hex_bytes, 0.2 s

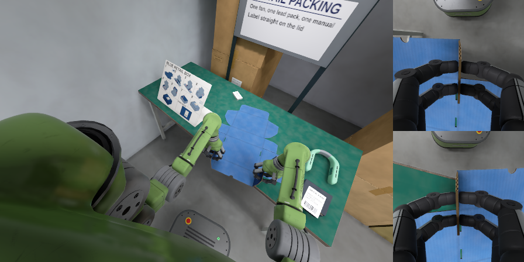R 321 740 242, -23 97 -3, -88 -20 44, 0, tips 18 -8 129, 18 6 130, -18 7 130, -18 -8 130. L 93 739 354, 11 97 -20, -88 19 44, 0, tips 18 8 129, 18 -6 130, -18 -6 130, -18 8 130. Base. Camera 794, 0 81 58, 100 1 0

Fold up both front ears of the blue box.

7FA80D802800800800FEE8008008008008008008008008008008008007FB80D801800800800FF38008008008008008008008008008008008008017DF80E
